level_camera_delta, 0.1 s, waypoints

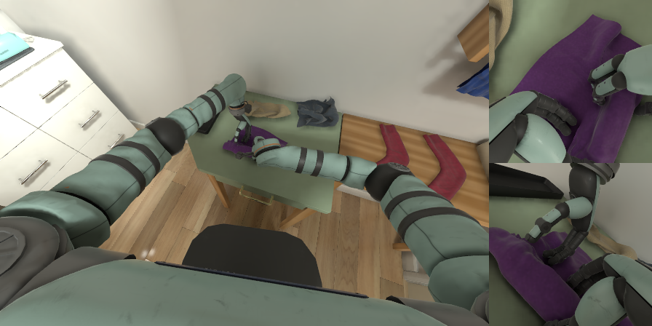R 29 558 348, -19 98 7, 16 -4 99, 37, tips 13 10 104, 18 60 106, 3 59 105. L -24 546 396, -26 68 -69, -55 -69 -48, 43, tips 13 -8 105, 18 -67 105, 4 -61 103. Base. Camera 1333, -2 88 47, 100 2 0

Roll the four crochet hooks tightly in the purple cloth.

R500502501500500500486t500508500i499495499m500497500 L501506500499500501521t500500500i500487500m498469500 B500500500
